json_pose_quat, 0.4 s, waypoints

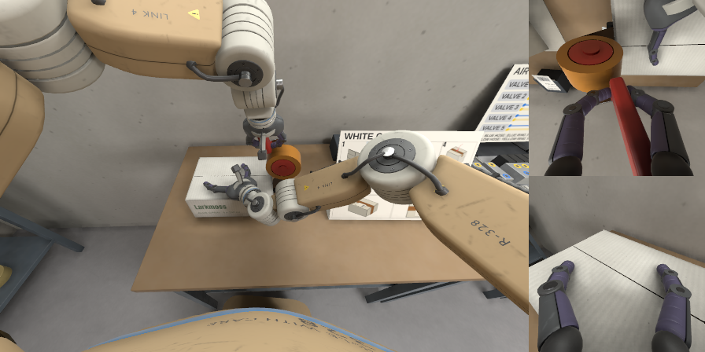R 487 162 118, 72 61 -32, 65 -76 0, 125, tips 0 -72 146, 0 70 147. L 498 24 243, 48 -7 -88, -5 99 -11, 15, tips 0 18 147, 0 -14 144. Base. Head 4 48. Camera 94 5 563, 67 5 -75, 7 -100 0
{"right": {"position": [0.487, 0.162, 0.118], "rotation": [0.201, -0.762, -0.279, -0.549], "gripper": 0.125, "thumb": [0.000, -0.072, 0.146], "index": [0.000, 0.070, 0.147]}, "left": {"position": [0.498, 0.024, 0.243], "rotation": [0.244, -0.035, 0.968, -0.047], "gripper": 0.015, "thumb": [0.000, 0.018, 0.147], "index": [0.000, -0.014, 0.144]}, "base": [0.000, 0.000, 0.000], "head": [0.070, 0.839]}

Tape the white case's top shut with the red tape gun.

{"right": {"position": [0.486, 0.159, 0.106], "rotation": [0.201, -0.767, -0.288, -0.536], "gripper": 0.126, "index": [0.000, 0.072, 0.147]}, "left": {"position": [0.498, 0.025, 0.271], "rotation": [0.240, -0.026, 0.970, -0.006], "gripper": 0.001, "thumb": [0.000, -0.016, 0.127], "index": [0.000, 0.028, 0.115]}}
